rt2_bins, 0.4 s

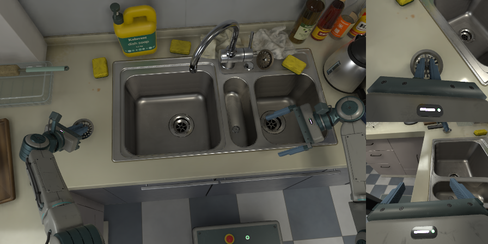R 483 -34 962, -11 86 -50, 99 12 0, 110. L 600 601 846, 55 -38 -74, -57 -82 0, 11. Camera 216 277 1798, 37 -3 -93, -8 -100 0

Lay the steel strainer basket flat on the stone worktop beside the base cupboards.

0 128 128 128 128 128 128 0 128 128 128 128 128 128 205
